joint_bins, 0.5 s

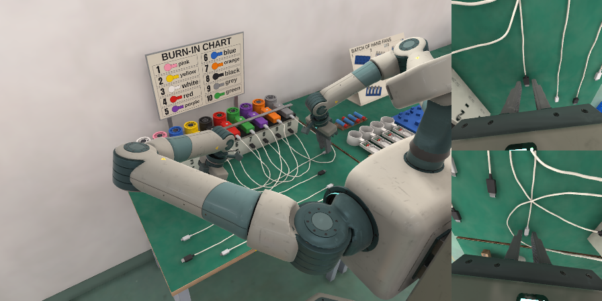R joints 106 38 -126 113 -95 80 -18, 553 -303 831, 1 -35 -94, 100 1 0, 25. L joints 97 38 -114 112 -98 89 -17, 557 278 832, 1 35 -94, -100 2 0, 29. Torso joints 644. Base. Camera -161 535 1657, 70 -35 -62, -49 -87 -5

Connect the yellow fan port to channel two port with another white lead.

124 126 126 127 124 127 131 50 124 125 126 126 124 128 129 58 128 128 128 128
